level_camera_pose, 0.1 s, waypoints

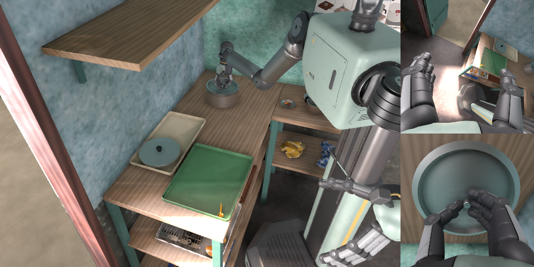R 93 932 1523, -9 100 1, -98 -9 16, 11, tips 0 -16 144, 23 10 145, 0 13 147, -23 7 145. L 227 500 324, -72 64 29, 14 -27 95, 126, tips 0 76 145, 23 -74 147, 0 -74 147, -23 -74 147. Base. Camera 1026, -3 65 76, 100 4 0
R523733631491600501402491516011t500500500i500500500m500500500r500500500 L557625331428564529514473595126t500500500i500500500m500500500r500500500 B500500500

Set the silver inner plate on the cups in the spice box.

R524735631492600502402491516000t500505498i500501500m500492497
